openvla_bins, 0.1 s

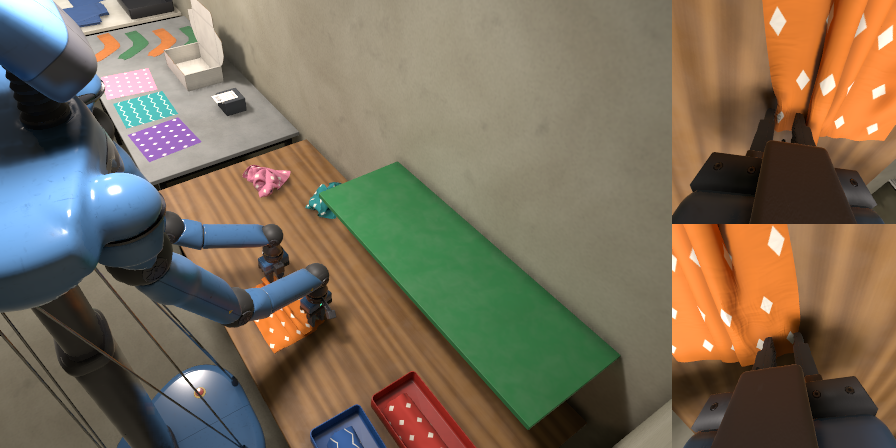R -67 312 1556, -4 71 70, 73 -46 51, 28. L -214 195 1665, -4 71 71, -82 39 -43, 27. Base. Camera 1348, 2 -70 -72

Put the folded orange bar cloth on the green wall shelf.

127 129 127 128 128 128 53 127 129 127 128 128 128 48 128 128 128
